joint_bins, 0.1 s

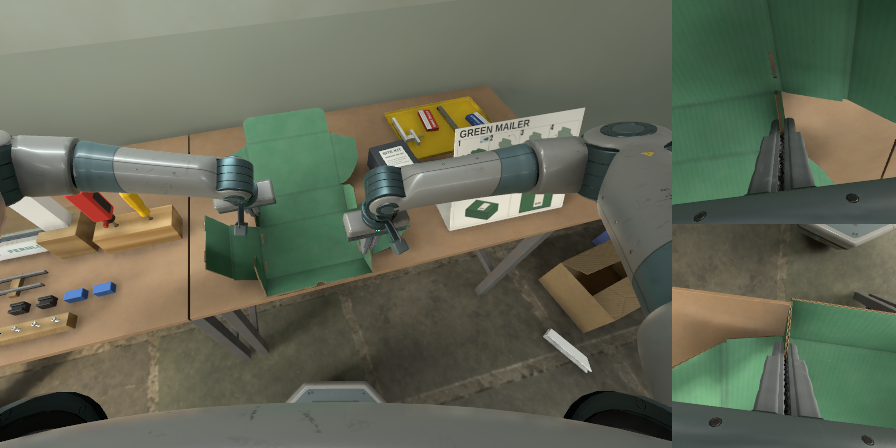R joints 73 28 -104 114 59 -75 79, 503 -77 67, 12 3 -99, -24 97 0, 2. L joints 76 39 -109 110 44 -71 99, 614 218 70, 39 11 -92, -24 97 1, 2. Torso joints 805. Base. Head 0 56. Camera 126 1 737, 56 0 -83, 0 -100 0

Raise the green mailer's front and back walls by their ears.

130 122 129 112 148 125 114 0 126 129 127 133 121 125 133 0 128 128 128 128 128 128
